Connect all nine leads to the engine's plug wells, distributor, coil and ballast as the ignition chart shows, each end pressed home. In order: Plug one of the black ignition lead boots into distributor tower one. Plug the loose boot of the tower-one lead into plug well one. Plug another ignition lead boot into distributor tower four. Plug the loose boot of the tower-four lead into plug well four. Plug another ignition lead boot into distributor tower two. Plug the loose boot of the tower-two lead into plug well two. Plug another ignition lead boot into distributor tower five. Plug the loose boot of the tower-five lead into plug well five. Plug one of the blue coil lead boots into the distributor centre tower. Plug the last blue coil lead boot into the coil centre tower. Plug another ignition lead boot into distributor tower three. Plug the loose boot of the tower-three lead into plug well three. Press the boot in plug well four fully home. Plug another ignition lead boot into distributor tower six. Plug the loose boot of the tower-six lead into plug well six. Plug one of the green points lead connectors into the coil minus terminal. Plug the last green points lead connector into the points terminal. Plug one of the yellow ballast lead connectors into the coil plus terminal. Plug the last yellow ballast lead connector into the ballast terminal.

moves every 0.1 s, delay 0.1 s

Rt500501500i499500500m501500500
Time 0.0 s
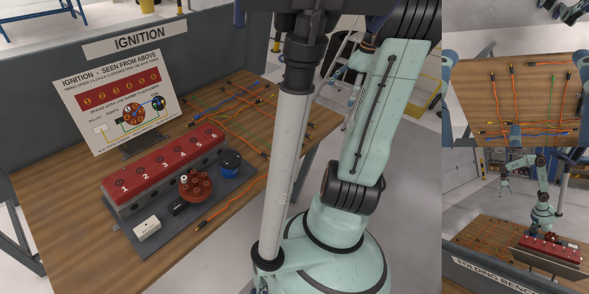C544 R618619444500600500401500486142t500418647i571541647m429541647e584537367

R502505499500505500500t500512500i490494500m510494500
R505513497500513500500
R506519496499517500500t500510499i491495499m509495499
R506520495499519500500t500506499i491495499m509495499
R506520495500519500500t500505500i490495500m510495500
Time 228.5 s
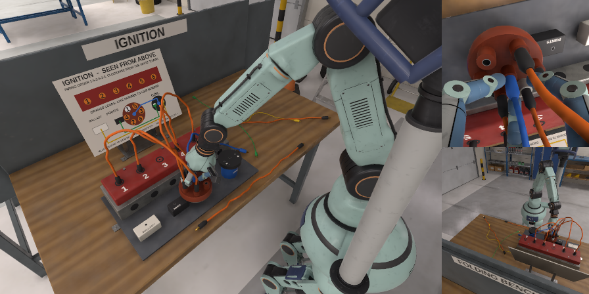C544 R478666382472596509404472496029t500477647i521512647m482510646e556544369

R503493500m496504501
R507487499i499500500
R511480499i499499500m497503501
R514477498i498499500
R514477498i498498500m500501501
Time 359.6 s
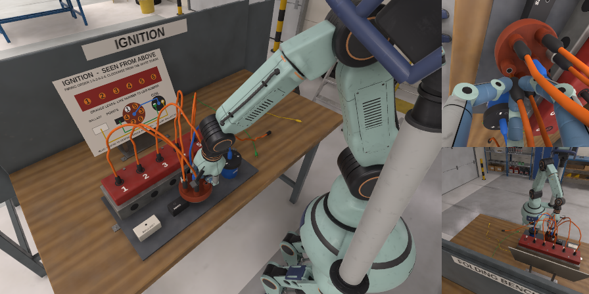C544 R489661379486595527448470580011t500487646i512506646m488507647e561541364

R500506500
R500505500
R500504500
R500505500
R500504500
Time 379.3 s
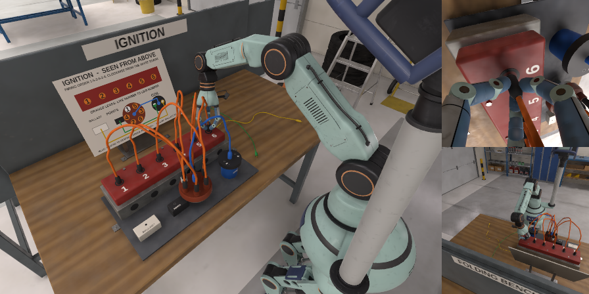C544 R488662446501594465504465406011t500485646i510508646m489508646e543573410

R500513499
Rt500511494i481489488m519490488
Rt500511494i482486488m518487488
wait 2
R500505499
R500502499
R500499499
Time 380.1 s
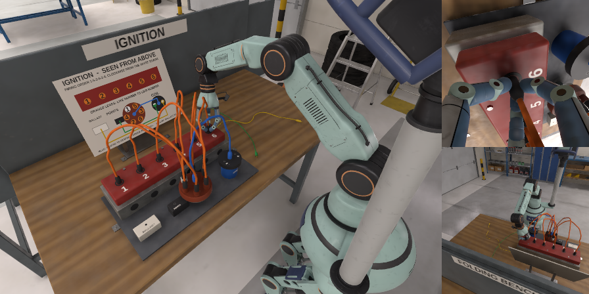C544 R488664447501594465504465406011t500486644i510509646m489508646e543574410

R500497499
hold
Rt500513494i482489488m518489488
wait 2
Rt500507497i491494495m509495495
Rt500500499i499500500m501500500
Rt500498500i502501500m498501500
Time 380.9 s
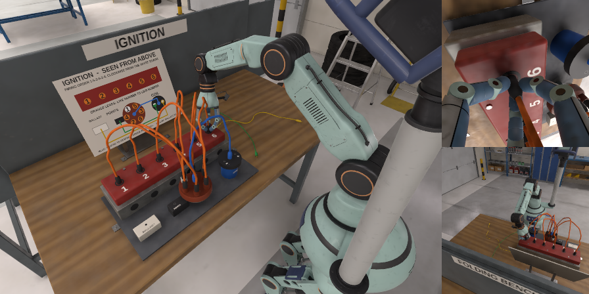C544 R488664446501594465504465406012t500484645i511508647m489507646e543573410

Rt500496500i503502500m497502500
Ri503502499m497502499
Rt500498500
Rt500500501i505502500m496502500
Rt500500501
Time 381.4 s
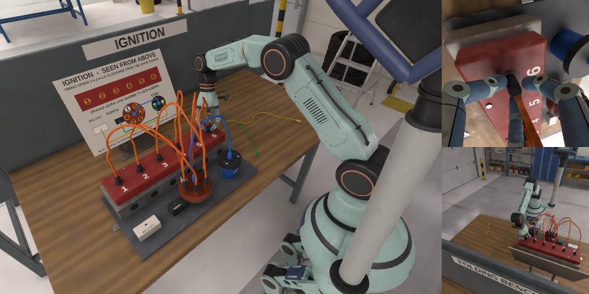C544 R488663446501594465504465406022t500479646i515510646m484510646e543573410

R500498502t500499501m497501501
R500494505i502500500
R500488509
R500482512
R499479514
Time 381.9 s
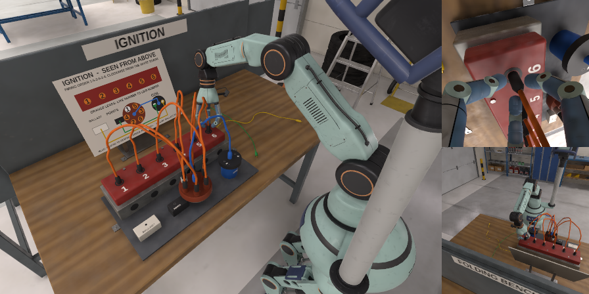C544 R488659449501594465504465406026t500479647i519511646m482511647e544574411

R499478516
R500483512
R500493505
hold
R500500500
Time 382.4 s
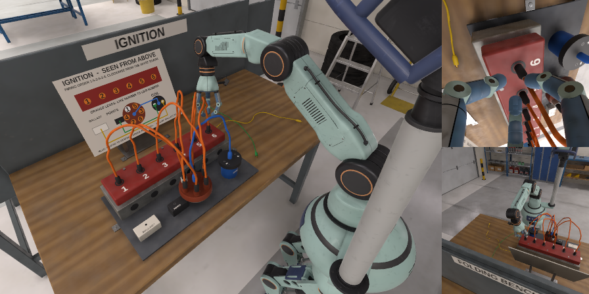C544 R488651455501594465504465406027t500479647i519511646m482511647e544576413

hold
R500493504500502500500t500496500i503502500m497502500
R500482512500504500500
R502477516501508499500
R505481513502514497500
R506487508502517496500
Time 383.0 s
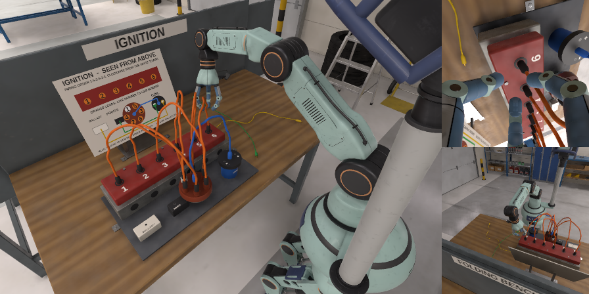C544 R488645459499594466498465406033t500475647i521512646m479512647e545577415

R506490506502518497500
R506492505502518497500
R507493504501518497500
R506494503501518497500
R506495502502518496500
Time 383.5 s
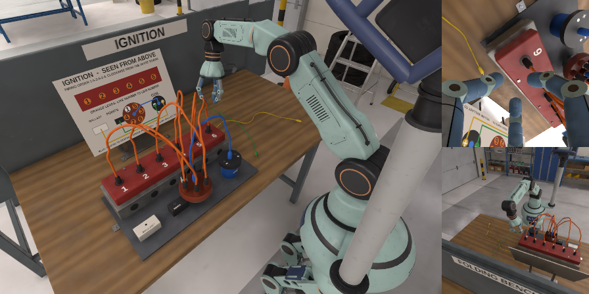C544 R492639462494595470464470412034t500475647i522513647m479513647e549572414

R506496501502518496500
R507498501501518497500
R507499501501518497500
R507500500501518497500
R506501499501518497500
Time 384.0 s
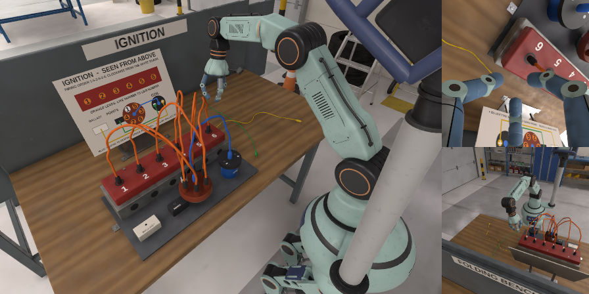C544 R495638463491596475434475429034t500475647i522513647m479513647e553566411

R506502499501518496500
R507503498501518496500
R507505497501518497500
R508506496501518497500
R508507496501518496500
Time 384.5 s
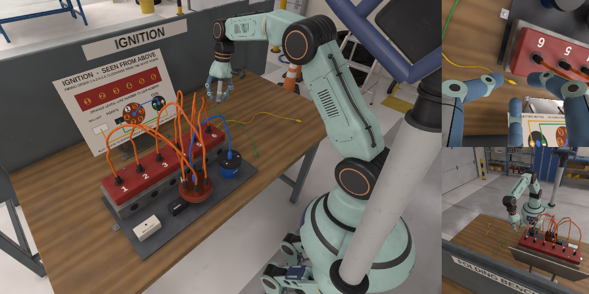C544 R499639463489597480412481456034t500475647i522513647m479513647e556560407

R508506496501518496500
R509507495501517496500
R511507495501517497500
R512507494501518497500
R512506494501518496500
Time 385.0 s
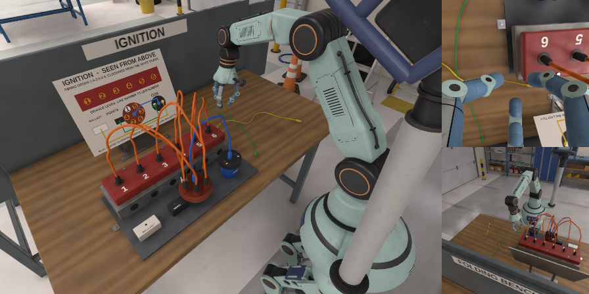C544 R504644460490599486401489491034t500475647i522513647m479513647e560555402

R513506494501518496500
R514505494502518497500
R515505493502518497500
R516504493501518497500
R516505494501518497500
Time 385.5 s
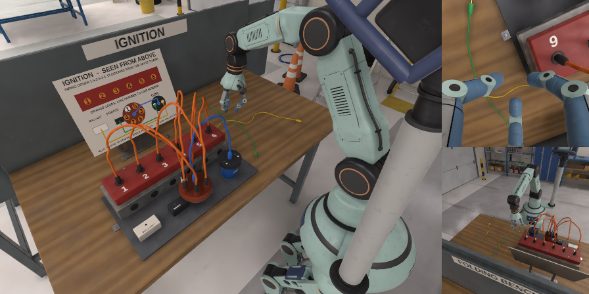C544 R512647456492599492403495525034t500475647i522513647m479513647e564550397

R516506494501518497500
R516507494501518498500
R516507494501518498500
R516509494501518498500
R515510494501518498500
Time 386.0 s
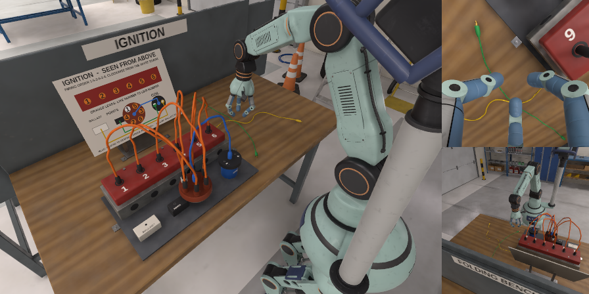C544 R520650454494600496416497554034t500475647i522513647m479513647e567547393

R514511494501519498500
R514513495501518498500
R514514495501518498500
R513515495501518499500
R513516494501519499500
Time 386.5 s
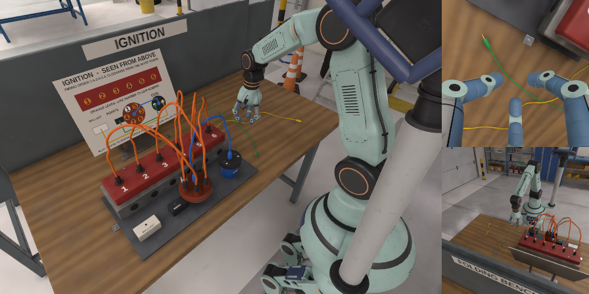C544 R528657451497600499440499580034t500475647i522513647m479513647e569545391

R513517494501518499500
R513518494501518499500
R513520494501519499500
R512522494501519499500
R511526493501517500500
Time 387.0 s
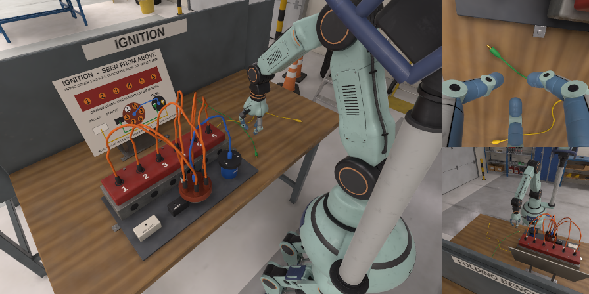C544 R535667448499600502471498596034t500475647i522513647m479513647e569546392

R511532491501516500500
R509534491501512500500
R504531494501506500500
R502522496
R501510498
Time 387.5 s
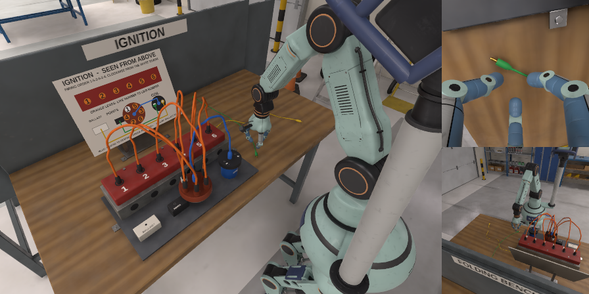C544 R540683444500600504496496600034t500475647i522513647m479513647e565550398

R500502499
hold
R500500500
Rt500491500i496497501m505497500
hold
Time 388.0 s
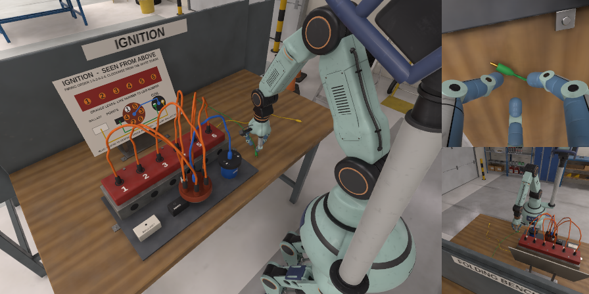C544 R540686443500600504496496600034t500472647i521512647m480512647e564551399

Ri495497500m505497500
Rt500498500i495498499m503498500
hold
hold
hold
hold
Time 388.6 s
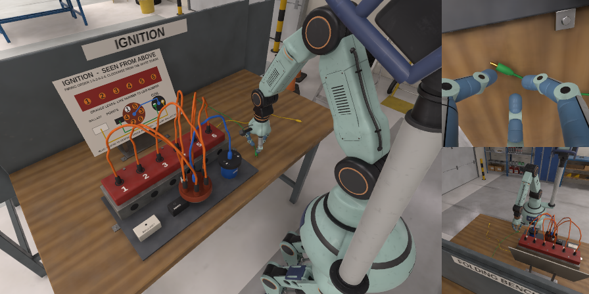C544 R540686443500600504496496600030t500466647i515509647m485509647e564551399

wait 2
R499507498499500500500
R499514496
R499515497499501500500
R500510498
R500507498
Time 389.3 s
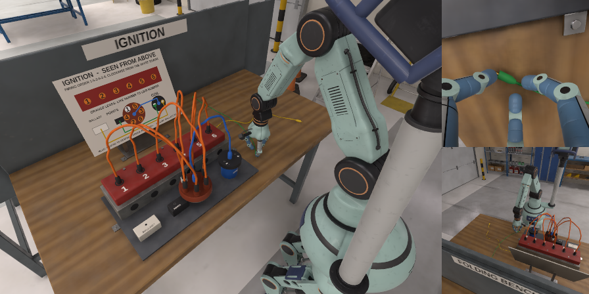C544 R540691442500600502497498600030t500466647i515509647m485509647e562554402

R500506499
hold
Rt500501500
hold
R500501500
Rt500502500
Ri497498500m504498500
Rt500501499
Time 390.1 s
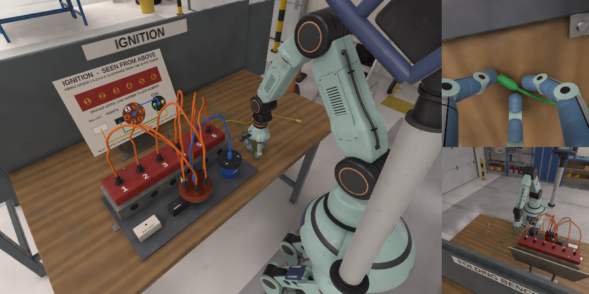C544 R540693441500600502497498600029t500467647i515509647m485509647e561555403

Ri497498500
Ri497498500m504498500
Rt500499500i497498500m504498500
Rt500499501i496498500m504497500
Rt500498502i496498500
